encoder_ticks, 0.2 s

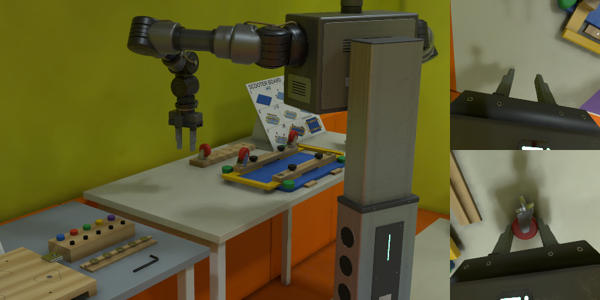R joints 74 52 -108 77 -47 -4 93, 546 -451 26, 16 7 -98, 39 -92 0, 49. L joints 98 50 -122 113 -64 -5 -88, 451 360 143, 0 0 -100, -85 -53 0, 43. Torso joints 848. Base. Camera -1467 1195 727, 86 -44 -28, -46 -89 0
2886,2639,821,2926,1508,2006,3101,49,3163,2614,655,3331,1322,1987,1049,43,848,0,0,2048

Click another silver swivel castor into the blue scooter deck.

2878,2636,821,2921,1515,2004,3098,43,3163,2614,655,3332,1322,1987,1049,43,848,0,0,2048
